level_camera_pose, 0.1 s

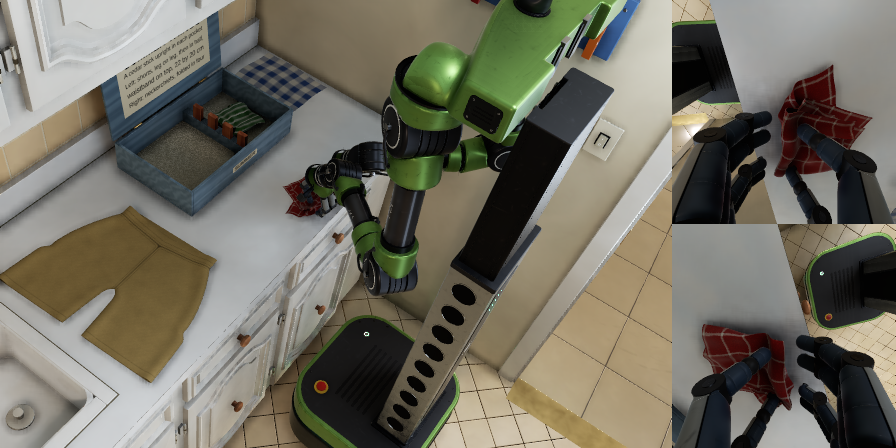R 232 1501 1353, -7 100 3, 66 7 -74, 27, tips 0 -23 145, 12 22 147, -12 21 146. L 177 1502 1304, 4 99 14, -71 -7 70, 28, tips 0 23 145, 12 -21 146, -12 -22 147. Base. Camera 1539, 12 77 63, 99 -15 0
R558875588493600503566507426027t500500500i500500500m500500500 L544876576504599514429493570028t500500500i500500500m500500500 B500500500

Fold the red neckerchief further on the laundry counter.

R558870588493600503566507426030t500499500i500501500m500502500 L545871575504599514429493570030i500498500
